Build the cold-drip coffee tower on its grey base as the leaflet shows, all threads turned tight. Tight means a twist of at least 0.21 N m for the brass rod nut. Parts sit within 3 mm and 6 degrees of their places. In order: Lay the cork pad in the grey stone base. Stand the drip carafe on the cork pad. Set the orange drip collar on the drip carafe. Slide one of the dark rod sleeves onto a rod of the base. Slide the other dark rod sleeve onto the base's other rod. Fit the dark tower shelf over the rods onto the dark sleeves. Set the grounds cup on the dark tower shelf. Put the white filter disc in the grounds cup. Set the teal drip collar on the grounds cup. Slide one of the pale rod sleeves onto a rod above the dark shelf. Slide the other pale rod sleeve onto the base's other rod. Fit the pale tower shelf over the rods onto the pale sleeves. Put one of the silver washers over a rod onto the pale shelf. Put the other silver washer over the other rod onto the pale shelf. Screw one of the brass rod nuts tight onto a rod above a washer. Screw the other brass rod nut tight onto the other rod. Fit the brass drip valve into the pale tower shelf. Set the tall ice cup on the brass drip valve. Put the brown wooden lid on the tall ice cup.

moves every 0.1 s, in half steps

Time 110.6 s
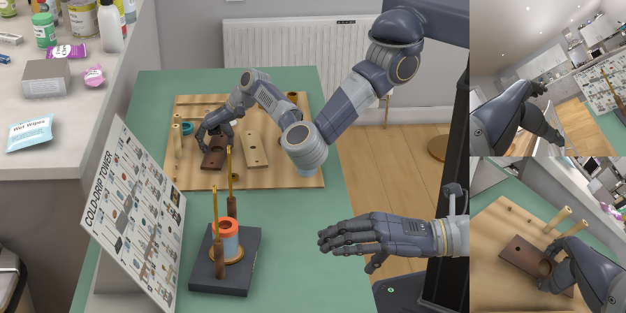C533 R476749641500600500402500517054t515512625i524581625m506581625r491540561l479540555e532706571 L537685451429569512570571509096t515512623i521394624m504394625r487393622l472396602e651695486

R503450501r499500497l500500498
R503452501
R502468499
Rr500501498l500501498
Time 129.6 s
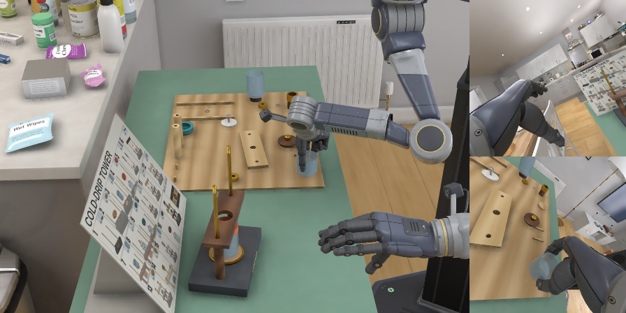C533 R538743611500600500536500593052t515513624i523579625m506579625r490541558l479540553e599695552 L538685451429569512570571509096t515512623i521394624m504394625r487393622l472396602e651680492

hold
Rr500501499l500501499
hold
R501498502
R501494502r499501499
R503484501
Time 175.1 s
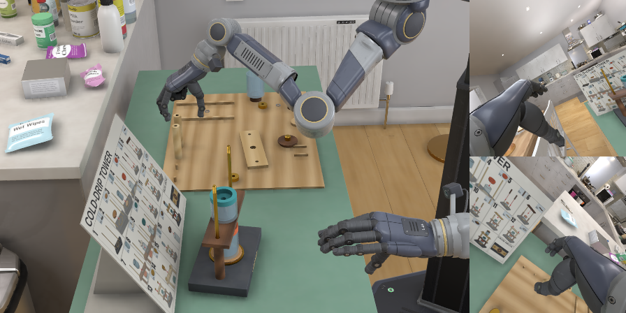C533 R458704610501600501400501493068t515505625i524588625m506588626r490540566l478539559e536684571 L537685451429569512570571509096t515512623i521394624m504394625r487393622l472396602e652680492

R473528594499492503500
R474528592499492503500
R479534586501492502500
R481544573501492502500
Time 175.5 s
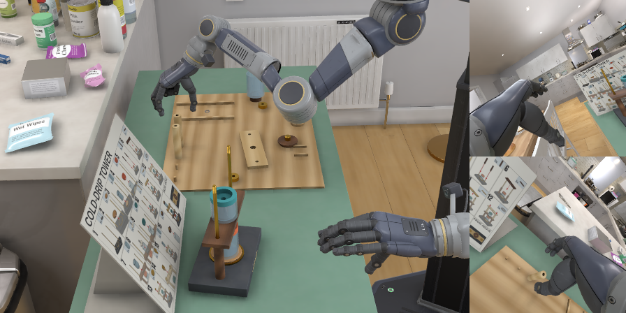C533 R451711630500600500401500486068t515505625i524588625m506588626r490540566l478539559e527682585 L537685451429569512570571508096t515512623i521394624m504394625r487393622l472396602e652680492

R488550550
R495546525
R500532506
R503514501
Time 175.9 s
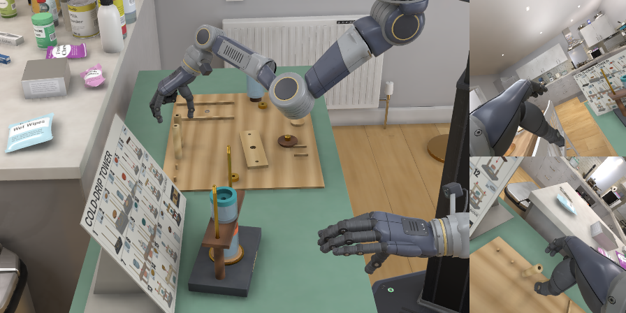C533 R449721637500600500401500485068t515505625i524588625m506588626r490540566l478539559e526684591 L537685451429569512570571509096t515512623i521394624m504394625r487393622l472396602e652680492

hold
hold
hold
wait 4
R504498499
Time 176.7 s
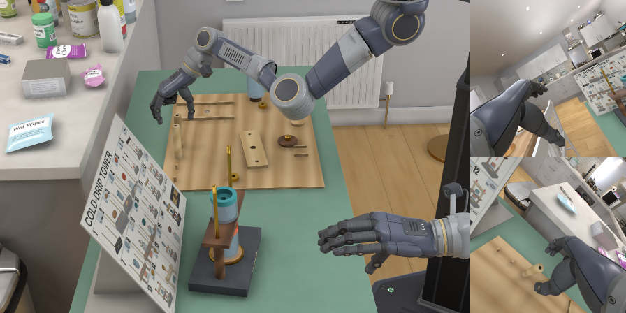C533 R449722637500600500401500485068t515505625i524588625m506588626r490540566l478539559e527684591 L537685451429569512570571509096t515512623i521394624m504394625r487393622l472396602e652680492

hold
hold
hold
R502508499t500508500i500492500m500491500
R502520499t500511500i500488500m500488500
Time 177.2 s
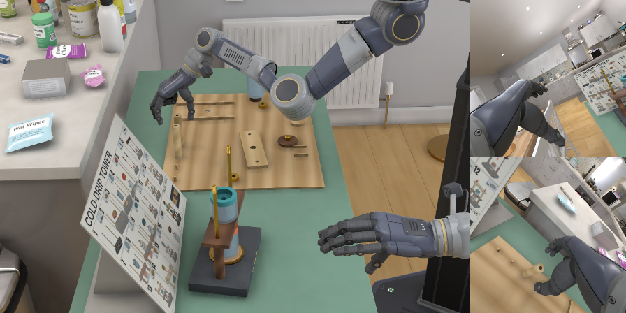C533 R449722637500600500401500485065t515507625i524587626m506586626r490540566l478539559e527685591 L537685451429569512570571508096t515512623i521394624m504394625r487393622l472396602e652680492

R502532499t500511500i500488500m500488500e506506498
R503538501t500510500i500490500
R504532499t500508500i500495500m500494500
R504522501t500503500i500497500
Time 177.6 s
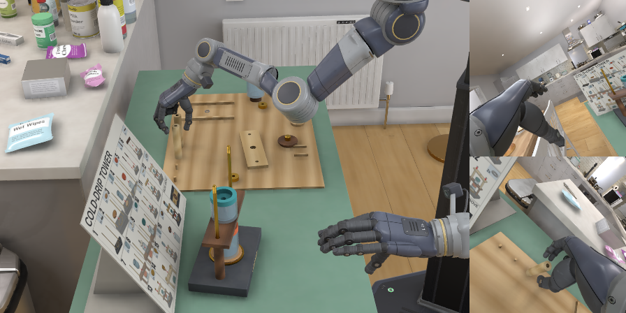C533 R449730637500600500401500485038t515520625i524573626m506574626r490540566l478539559e528687591 L537685451429569512570571508096t515512623i521394624m504394625r487393622l472396602e652680492

R503510501t500499500m500498500
R503502501t500504499i500496500m500497499r500500499l501500499
Rt500502500i500499500m500500499r499500500l501500500
hold
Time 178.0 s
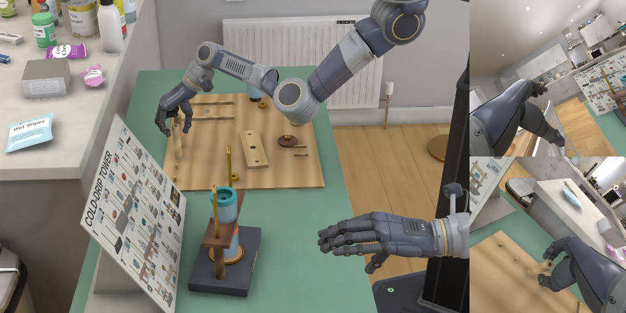C533 R449732637500600500401500485033t516523624i524570626m506571625r490540566l479539559e529687591 L537685451429569512570571509096t515512623i521394624m504394625r487393622l472396602e652680492

Rm500501500r500500501l500500501
Ri500501500
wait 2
Rt500506500i500494500m500496500
hold
Rt499506500i500494500m500496500
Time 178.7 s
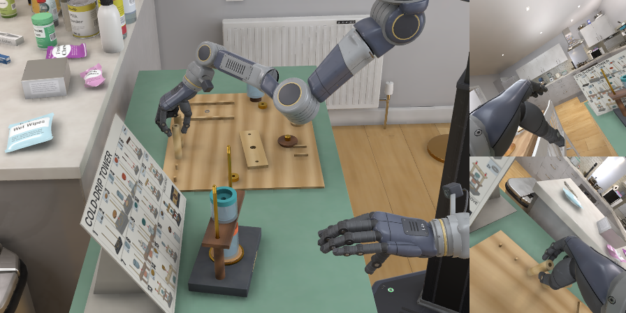C533 R449732637500600500401500485025t516527625i524566626m506568625r490540566l479539560e529687591 L537685451429569512570571508096t515512623i521394624m504394625r487393622l472396602e652680492

Rt499505500i500494500m500496500
Rt500505500i500494500m500496500
Rt500505500i500494500m500496501
Rt500500499i500499499m500495500
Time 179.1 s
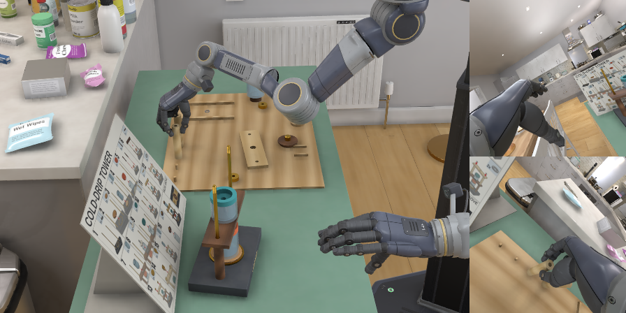C533 R449732637500600500401500485017t515531625i524561626m506563626r490540566l479539560e529687591 L537685451429569512570571508096t515512623i521394624m504394625r487393622l472396602e652680492

Rt500500499m500495500
Rm500494499
Rt501507499i499496500m500499500r500500499
Rt501512497i499494499m500499498r500500497l500500498
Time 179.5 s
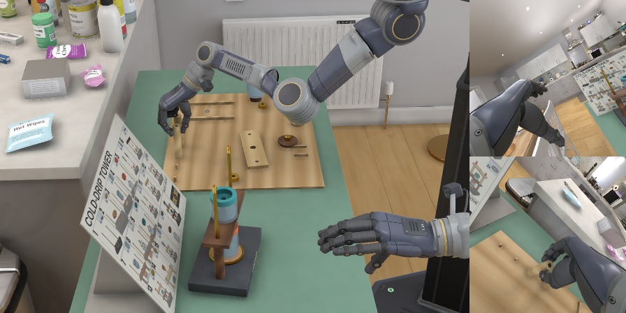C533 R449732637500600500401500485015t515530624i524561626m506560626r490540566l479539560e529687591 L537685451429569512570571508096t515512623i521394624m504394625r487393622l472396602e652680492

Rt501509498i499496499m500500499l501500497
Ri499495498m500498498r500500497
R503494501t501508498m500497498r500500497l501501497
R502488499i499494499m500496499r500500497
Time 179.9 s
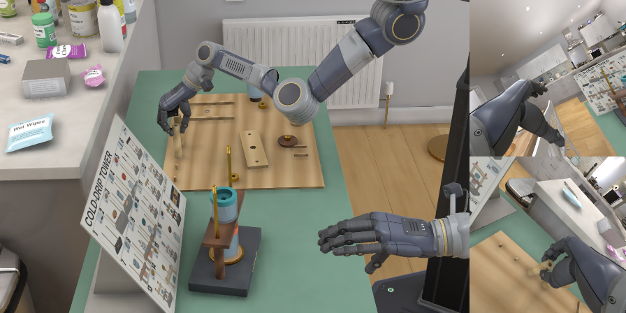C533 R449731637500600500401500485014t515532624i524561625m506561625r490540562l479540556e529687591 L537685451429569512570571508096t515512623i521394624m504394625r487393622l472396602e652680492

R502480499t501509498m500497499r500500497l500500498
R503470501r500500497l500500498
R503462501i499494498l500500498
R503458501r500501498l500501498
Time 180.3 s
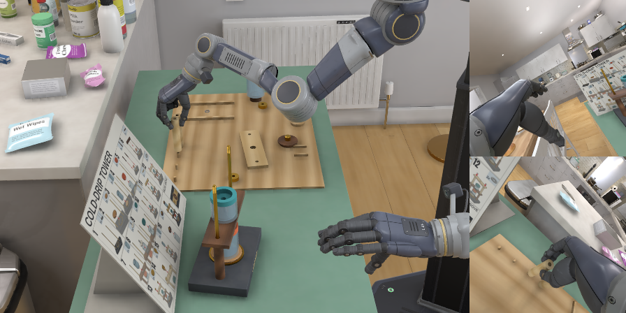C533 R449725637500600500401500485014t515532624i524560626m506561625r490540559l479540553e528686591 L537685451429569512570571508096t515512623i521394624m504394625r487393622l472396602e652680492

R503460501r500501498l500501498
R503470501i499494498
R503486501t501510497m500496499r499501499l500501499
Rl500501499
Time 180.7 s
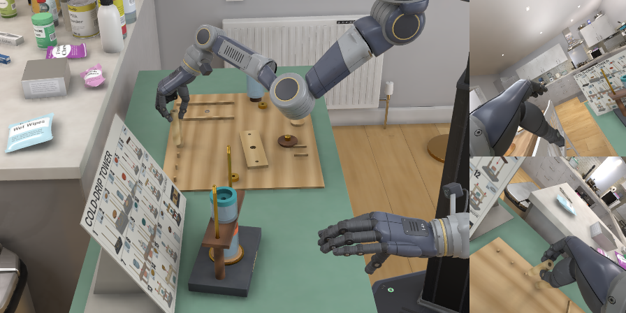C533 R449720637500600500401500485014t515532624i524560626m506561625r490541557l478541551e526684591 L537685451429569512570571509096t515512623i521394624m504394625r487393622l472396602e652680492

Rr500501499
Rr500501499
R505490488500498500500r500502499
R511480467500496500500t500509498
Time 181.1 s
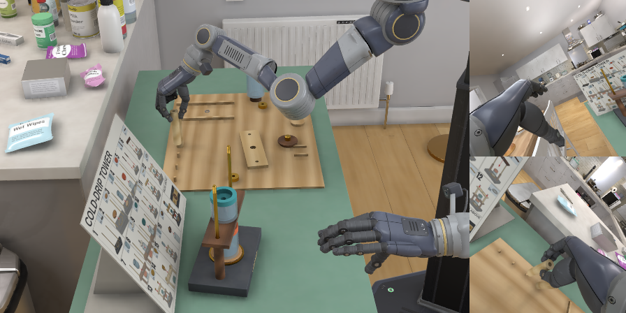C533 R449719635500600500401500484014t515532624i524560626m506561625r490543556l478542551e526684590 L537685451429569512570571508096t515512623i521394624m504394625r487393622l472396602e652680492

R516470445500494500500t500508498m500497499e510498459
R522460422500490500500e517498447
R525450411498488501500t501508498e520498443
R528450408497488499500
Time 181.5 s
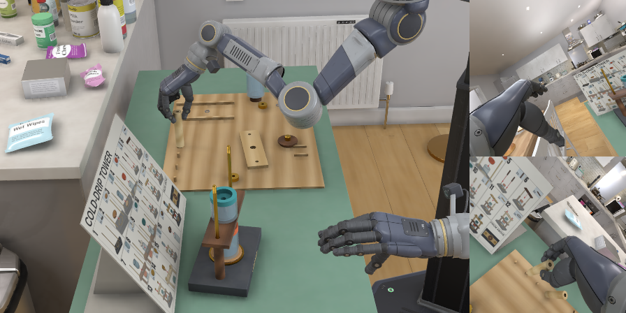C533 R454710618499600500403499477014t514532624i524560626m506561625r490543556l478542551e530684579 L537685451429569512570571509096t515512623i521394624m504394625r487393622l472396602e652680492

R525450406499490498500r500500501l500500501
R525450406499490498500
R525450406497488499500
R526450408498488501500
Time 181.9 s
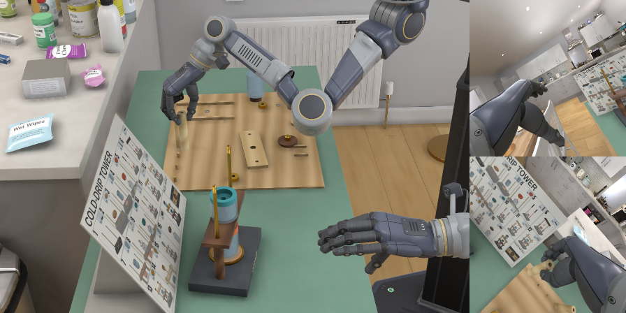C533 R459699597500600499405500469014t514532624i524560626m506561625r490543557l478542552e535683569 L537685451429569512570571508096t515512623i521394624m504394625r487393622l472396602e652680492

R526452408498488501500e525484452
R525450406499488498500
R525450406499490498500
R526450408497490499500
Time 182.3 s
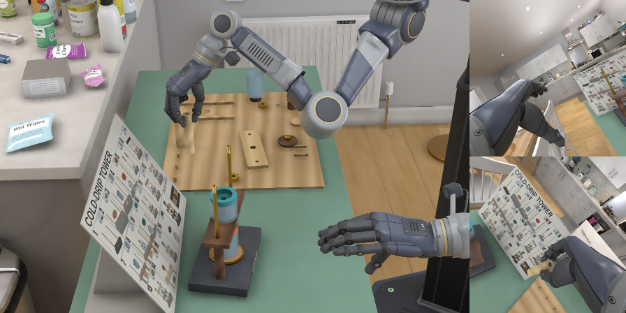C533 R464689576500600499408500461014t514532624i524560626m506561625r490543557l478542552e541679559 L537685451429569512570571509096t515512623i521394624m504394625r487393622l472396602e652680492

R526450408497488499500t502507498r500499500
R525450406500488500500
R525450406500488500500
R525450406497488499500m500498499
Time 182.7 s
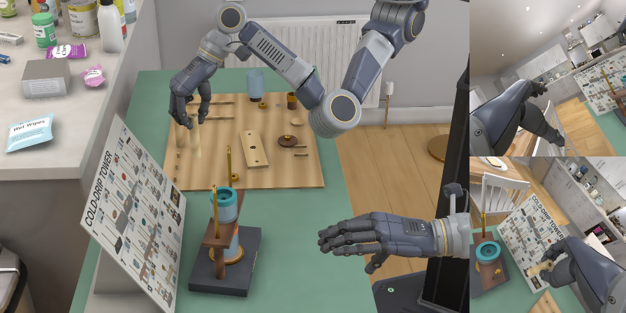C533 R469678555501600498412500453014t515531624i524560626m506561625r490542557l478542552e545675552 L537685451429569512570571509096t515512623i521394624m504394625r487393622l472396602e652680492

R526450408497490499500e523466466
R526450408498490501500e523464466
R525450406498488501500
R525452406500488500500
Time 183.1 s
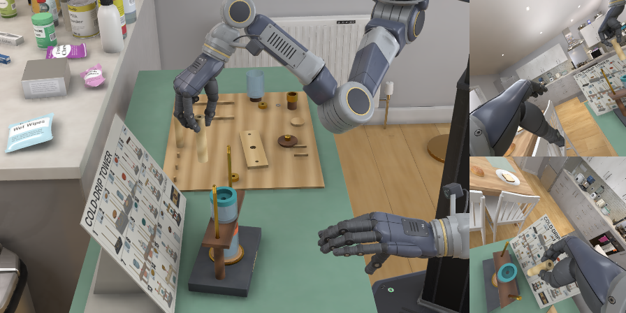C533 R474668534502600497416500446014t515532624i524560626m506561625r490542557l478542552e550667545 L537685451429569512570571509096t515512623i521394624m504394625r487393622l472396602e652680492

R526450408500490500500
R526450408498490501500
R525458413498488501500
R522474422498490501500
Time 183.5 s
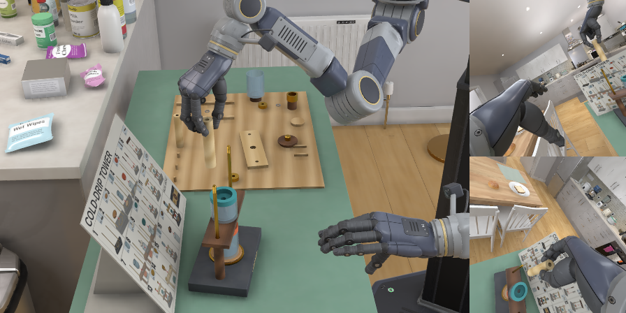C533 R479658514502600498421500439014t515532624i524560626m506561625r490542557l478542552e553659540 L538685451429569512570571509096t515512623i521394624m504394625r487393622l472396602e652680492

R516498443498494501500
R508522472
R504528492
R503516501
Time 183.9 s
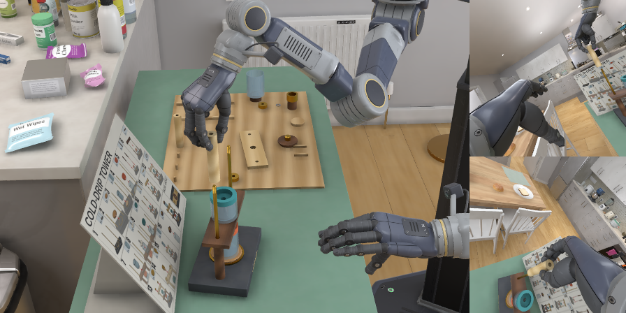C533 R480662508502600497422500437014t515532624i524560626m506561625r490542557l478542552e555660539 L537685451429569512570571509096t515512623i521394624m504394625r487393622l472396602e652680492

hold
hold
hold
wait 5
Rt500507498
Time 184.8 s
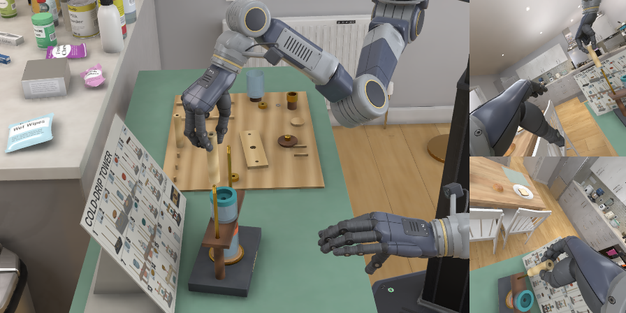C533 R480663508502600497422500437014t515532624i524560626m506561625r490542557l478542552e556661539 L538685451429569512570571509096t515512623i521394624m504394625r487393622l472396602e652680492

hold
hold
R503498503
hold
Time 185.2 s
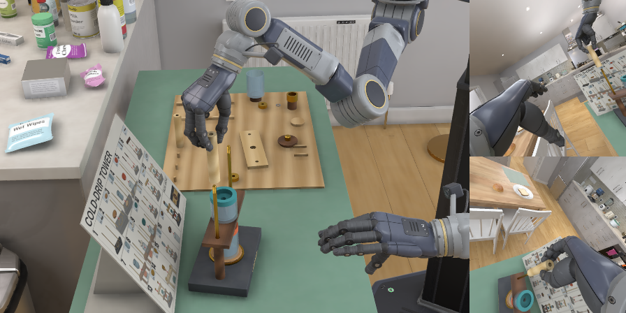C533 R480663508502600497422500437014t514531624i524560626m506561625r490542557l478542552e556661539 L538685451429569512570571509096t515512623i521394624m504394625r487393622l472396602e652680492

hold
hold
R503504501
R503508503503498501500
R503510503503498503500
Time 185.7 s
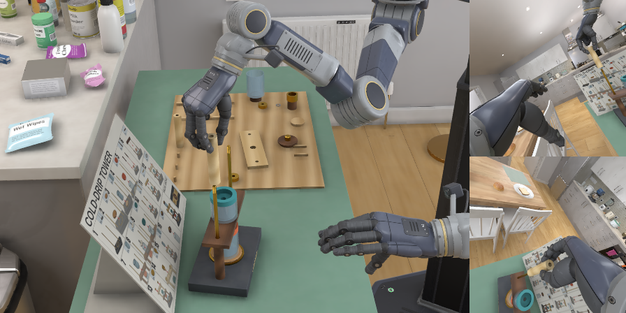C533 R481664508501600498422500437014t514531624i524560626m506561625r490542557l478542552e556661539 L538685451429569512570571509096t515512623i521394624m504394625r487393622l472396602e652680492

R503510503
R503510501
R503508501
R503508501
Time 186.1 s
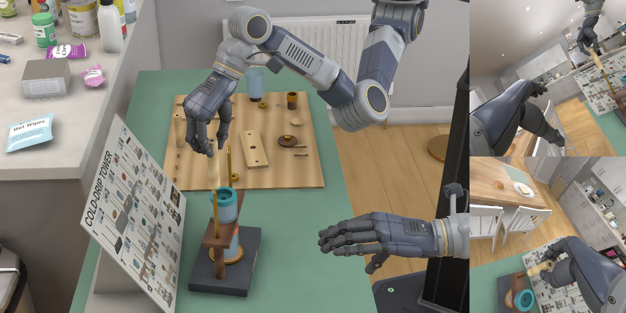C533 R481666508501600498423499437014t514531624i524560626m506561625r490542557l478542552e557664540 L538685451429569512570571509096t515512623i521394624m504394625r487393622l472396602e652680492

R503508503e506502498
hold
hold
hold
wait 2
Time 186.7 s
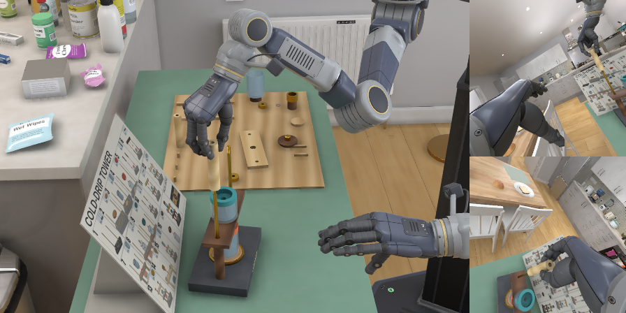C533 R481667508501600498423499437014t514531624i524560626m506561625r490542557l478542552e557664539 L538685451429569512570571509096t515512623i521394624m504394625r487393622l472396602e652680492

R501506502
R501516502
R503520501
R503518501
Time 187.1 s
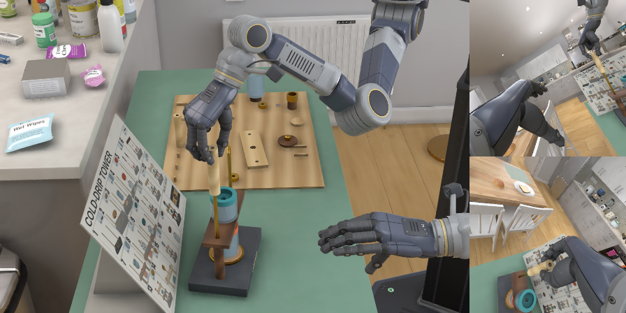C533 R481671508501600498423500437014t514531624i524560626m506561625r490542557l478542552e558666540 L538685451429569512570571509096t515512623i521394624m504394625r487393622l472396602e652680492

hold
hold
hold
R503518501t502512497i498493497m500497499
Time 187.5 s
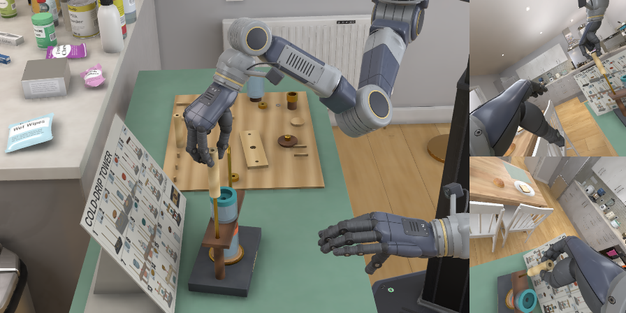C533 R480672508500600498423499437014t514531624i524560626m506561625r490542557l478542552e558667540 L538685451429569512570571509096t515512623i521394624m504394625r487393622l472396602e652680492

R503538501t503517495i498490496m500494498
R503550501r500501499
R503554501
R501558504t502516495l501500499
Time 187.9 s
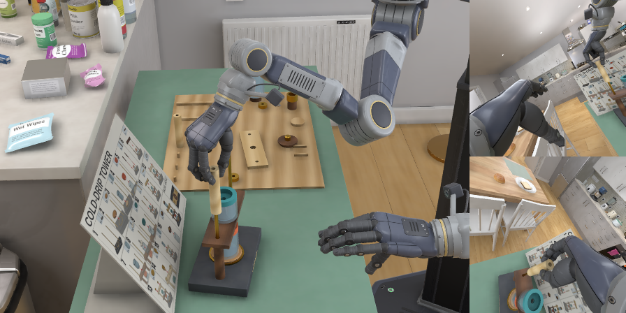C533 R480684508501600499423500437013t515532624i525560625m507561625r490543556l478542552e561674542 L538685451429569512570571509096t515512623i521394624m504394625r487393622l472396602e652680492

R501558504
R503556501
R503552501e515524508
R503538501
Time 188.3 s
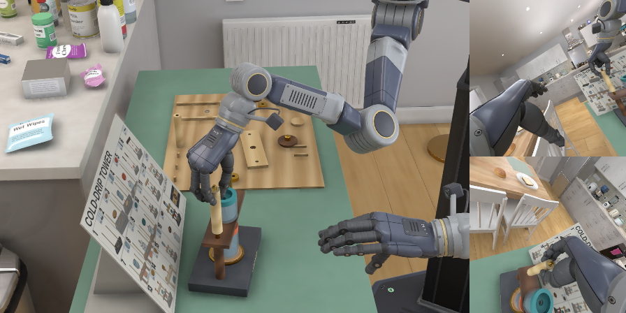C533 R480696508501600498423500437013t515533624i525560625m507561625r490543556l478542551e564681545 L538685451429569512570571509096t515512623i521394624m504394625r487393622l472396602e652680492

R503524501
R503514501
R503510501
hold
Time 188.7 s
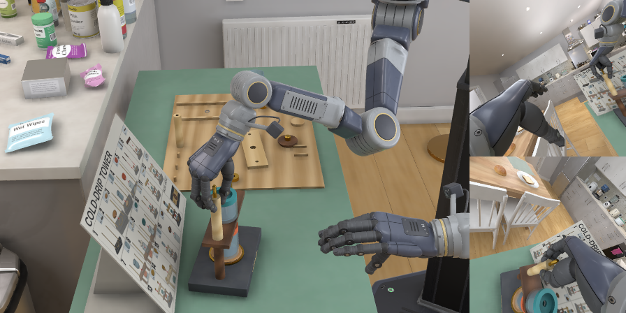C533 R480699508501600498423499437013t515532624i525559625m507561625r490543556l478542551e565683545 L538685451429569512570571508096t515512623i521394624m504394625r487393622l472396602e652680492

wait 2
Rt501508498i499495499m500497499
Rt500501500i500499500m500499500
Rt500498500i500501500m500502500
R501500502t500497500i500503500m500503500
Rt500497500i500504500m500504500
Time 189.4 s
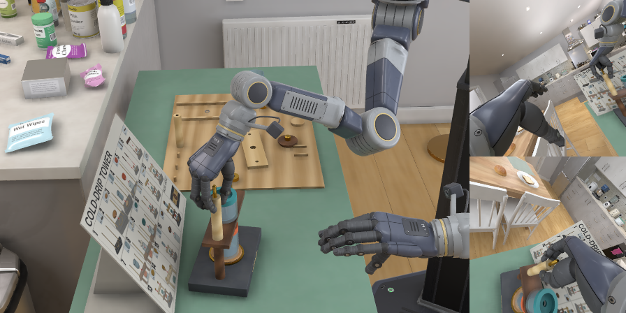C533 R480699508501600498423499437017t515530624i525561625m507563626r490543556l478542551e565683546 L538685451429569512570571509096t515512623i521394624m504394625r487393622l472396602e652680492

Rt500493500i500509500m500508500r500499502l500499501
Rt500493500i499508500m500508500r500500504l501497503
Rm500505500r500499504l500498505
Rr500497504l500499503
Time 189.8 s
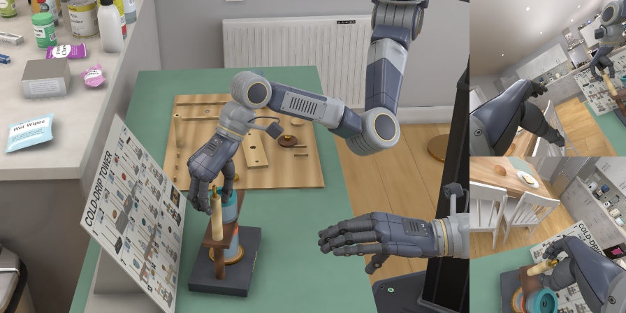C533 R480699508501600498423499437033t515523625i524570626m507571626r490542560l479539554e565683546 L538685451429569512570571509096t515512623i521394624m504394625r487393622l472396602e652680492

Rr500497504l500500502
Rr500498504l500501503
Rr500500502
R503486501r500500502
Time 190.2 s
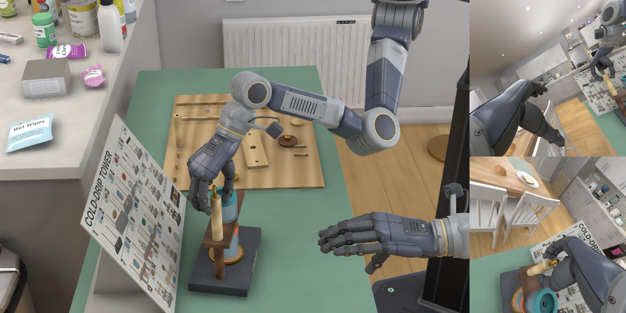C533 R480699508501600498423499437034t515522624i524571626m507571626r490539564l478540558e565683546 L538685451429569512570571509096t515512623i521394624m504394625r487393622l472396602e652680492

R503468501l500500501
R503452503r500501501
R503444503r500501501l501499501
R501440502l501499501
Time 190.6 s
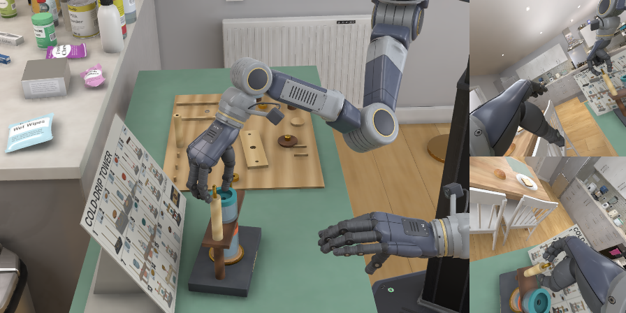C533 R481690508500600498423499437034t515522624i524571626m507571626r490540566l478540559e563678544 L538685451429569512570571509096t515512623i521394624m504394625r487393622l472396602e652680492

R501438502
R498450521500502500500
R492470555500506500500
R484492584500510500500e486504509
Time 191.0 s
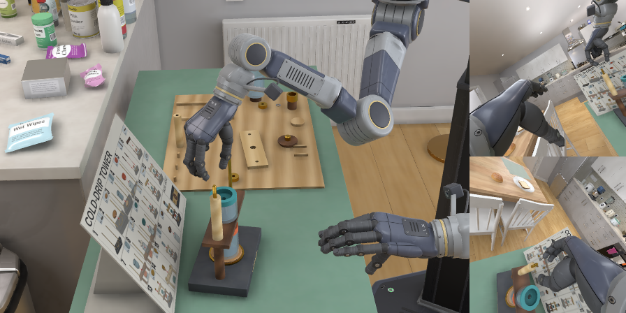C533 R479680514500600498421499438034t515522624i524571626m507571626r490540566l479539559e559674543 L538685451429569512570571509096t515512623i521394624m504394625r487393622l472396602e652680492

R480512598500510500500
R480522603500510500500
R478524605502510499500
R478524605502512499500
